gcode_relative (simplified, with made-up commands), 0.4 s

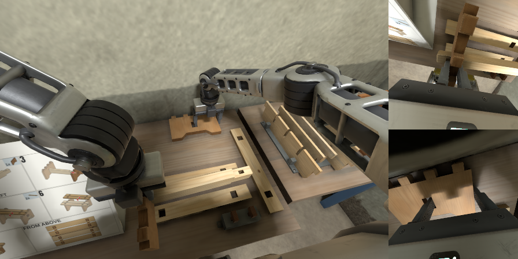R 566 -168 16, 0 0 -100, -1 -100 0, 88. L 254 64 176, 0 0 -100, 1 -100 0, 18. Base. Head -12 50. Camera 115 -16 534, 63 -13 -77, -21 -98 0

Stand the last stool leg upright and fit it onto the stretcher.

T1 G91 G1 X-33.9 Y12.7 Z13.1 A0.2 B0.0 C-7.6 S78.1
T2 G91 G1 X0.0 Y0.0 Z0.0 A0.0 B0.0 C0.0 S0.1
